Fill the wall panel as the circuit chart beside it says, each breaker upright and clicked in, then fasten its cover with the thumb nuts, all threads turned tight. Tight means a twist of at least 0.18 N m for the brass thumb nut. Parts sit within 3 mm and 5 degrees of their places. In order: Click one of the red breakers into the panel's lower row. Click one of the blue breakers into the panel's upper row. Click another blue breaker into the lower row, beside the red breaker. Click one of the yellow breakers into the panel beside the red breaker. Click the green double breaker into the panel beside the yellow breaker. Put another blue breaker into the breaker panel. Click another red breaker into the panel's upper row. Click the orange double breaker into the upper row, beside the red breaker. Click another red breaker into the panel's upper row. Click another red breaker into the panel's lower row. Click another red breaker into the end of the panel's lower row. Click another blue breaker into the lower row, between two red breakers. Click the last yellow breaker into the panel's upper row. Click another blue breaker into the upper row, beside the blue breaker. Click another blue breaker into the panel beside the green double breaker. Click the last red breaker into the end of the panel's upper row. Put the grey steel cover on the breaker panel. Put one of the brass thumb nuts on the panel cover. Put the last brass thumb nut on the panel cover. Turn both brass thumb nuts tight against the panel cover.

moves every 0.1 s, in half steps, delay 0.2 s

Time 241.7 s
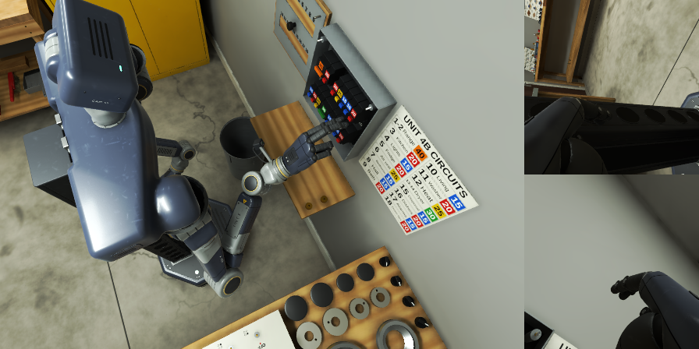C567 R551659346594502533501400503096t515487623i523606624m506607625r490540566l478539560e480729268 L410820364515585449596500528096t515512623i523396625m506394625r490460566l478461559e377725375

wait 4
R498500501 L500502500
R498504501 L500506500
R497512499e502512499 L497512499e498510501
R497518499e504522501 L498518501e496520499
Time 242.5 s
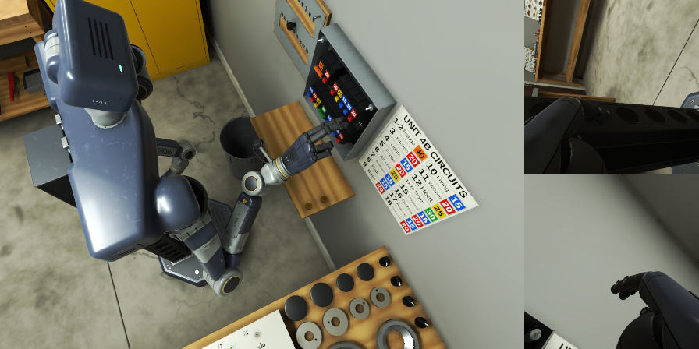C567 R552659346594502533501400503096t515487623i523606624m506607625r490540566l478539560e479730269 L410820364515585449596500528096t515512623i523396625m506394625r490460566l478461559e377725375

R498524501e503528501 L500524500e497526499
R498530501e501532502 L500532500e499530498
R498538501e500538500 L500540500e500538500
R497544499e497542499 L498544501e500542500
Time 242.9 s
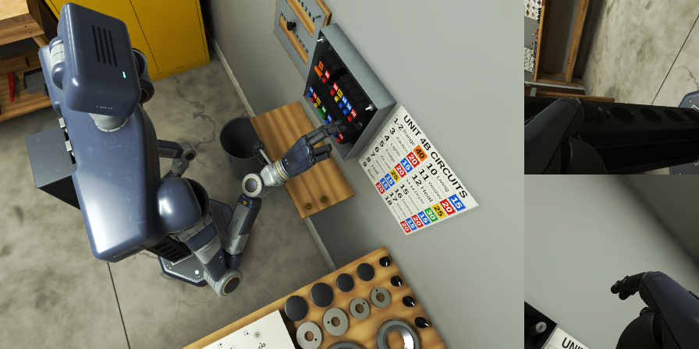C567 R552663346594502533501400503096t515487623i523606624m506607625r490540566l478539560e479734268 L410824364515585449596500528096t515512623i523396625m506394625r490460566l478461559e377729376

R497550499e493542498 L498550501e503544501
R498550501e493542498 L500550500e503544501
R498546501e496542499 L500546500e501542502
R498540501e500542500 L498542501e498540501
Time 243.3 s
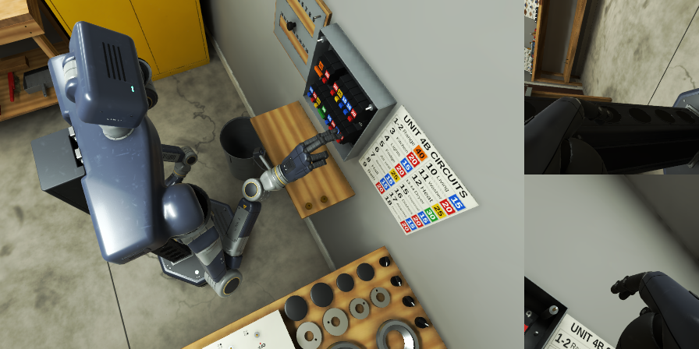C567 R551673346594502533501400503096t515487623i523606624m506607625r490540566l478539560e478743268 L409834364515585449596500528096t515512623i523396625m506394625r490460566l478461559e377739376

R497538499e503540501 L498540501e497540499
R497540499e502542499 L499538498e497540499
R497542499e501542502 L499540498e497540499
R498542501e501542502 L498542501e499540498
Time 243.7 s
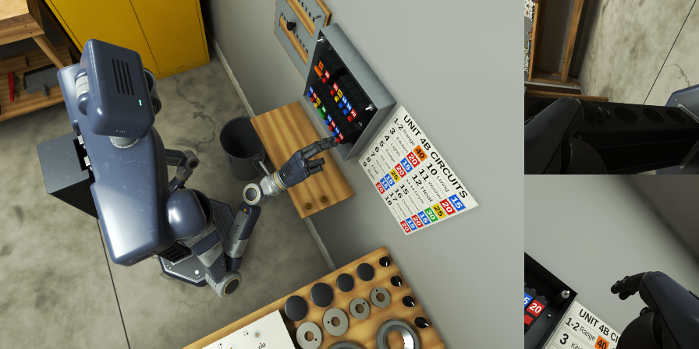C567 R552683346594502533501400503096t515487623i523606624m506607625r490540566l478539560e478752268 L410844364515585449596500528096t515512623i523396625m506394625r490460566l478461559e378748376

R498542501e500542500 L498544501e500540500
R498540501e501542502 L500542500e498540501
R497540499e500542500 L500542500e500540500
R497540499e502540499 L500540500e499540498
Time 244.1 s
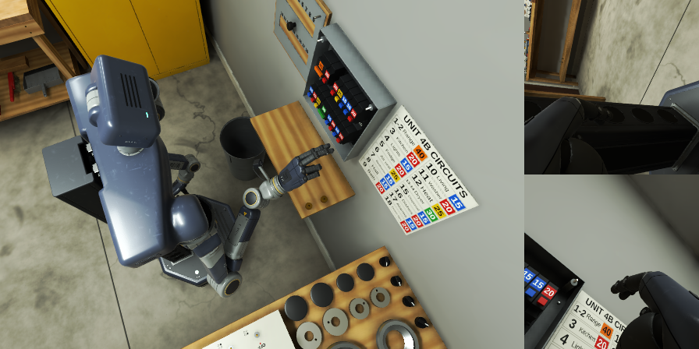C567 R551693346594502533501400503096t515487623i523606624m506607625r490540566l478539560e478762268 L409854364515585449596500528096t515512623i523396625m506394625r490460566l478461559e378758376

R500542500e500542500 L500542500e499540498
R500540500e501542502 L498540501e497540499
R497540499e500542500 L498542501e498540501
R496540499e500542500 L500540500e498540501
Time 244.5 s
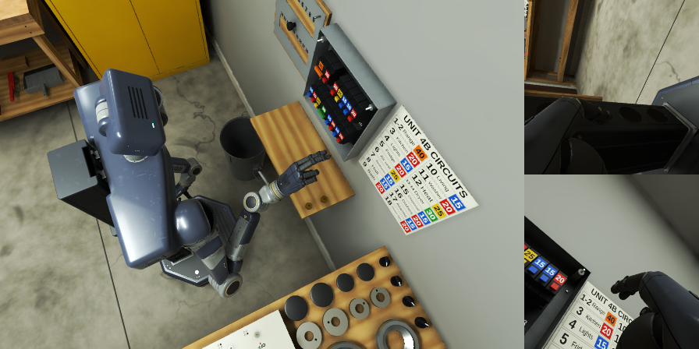C567 R552702346594502533501400503096t515487623i523606624m506607625r490540566l478539560e478771268 L410863364515585449596500528096t515512623i523396625m506394625r490460566l478461559e378767376

R498542501e501542502 L500542500e500540500
R500540500e503542501 L499540498e497540499
R500540500e503542501 L500542500e497540499
R498542501e500542500 L498542501e500540500
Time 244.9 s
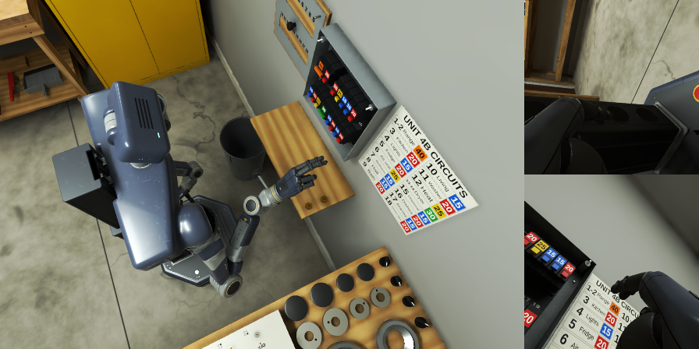C567 R551711346594502533501400503096t515487623i523606624m506607625r490540566l478539560e478780268 L410872364515585449596500528096t515512623i523396625m506394625r490460566l478461559e378776376

R497542499e498540501 L498542501e500540500
R497540499e500540500 L500542500e500540500
R498540501e501542502 L500542500e500540500
R498538501e503542501 L500540500e497540499
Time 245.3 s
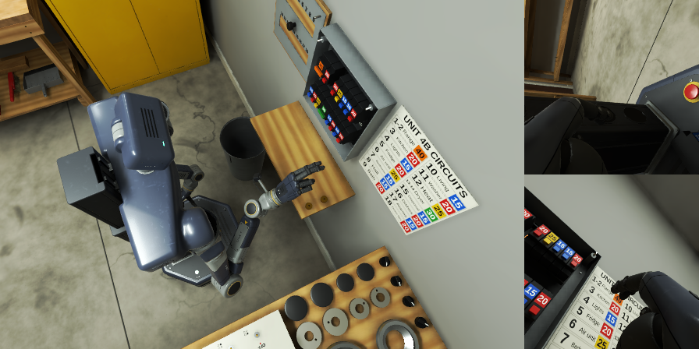C567 R552721346594502533501400503096t515487623i523606624m506607625r490540566l478539560e478789268 L409882364515585449596500528096t515512623i523396625m506394625r490460566l478461559e378786376

R498540501e503542501 L500540500e497540499
R497542499e500542500 L498542501e500540500
R497542499e500542500 L498542501e498540501
R498542501e501542502 L500542500e498540501
